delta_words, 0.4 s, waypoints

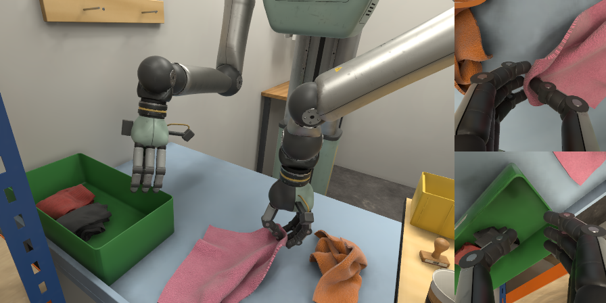R -168 341 526, -12 95 -27, 37 -21 -90, 36, tips 0 -27 145, 23 26 146, 0 26 147, -23 26 147. L 149 435 476, -1 100 0, -100 -1 -5, 5, tips 0 8 142, 23 -8 145, 0 -15 147, -23 -9 145. Base. Camera 506, 2 44 90, 100 -5 0

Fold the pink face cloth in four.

R right 54 down 4 tipaway 0 open 12t500494500i500506500m500506500r500506500 L right 0 cw 1 close 5t500491495i500503499m500509497r500503499 B500500500
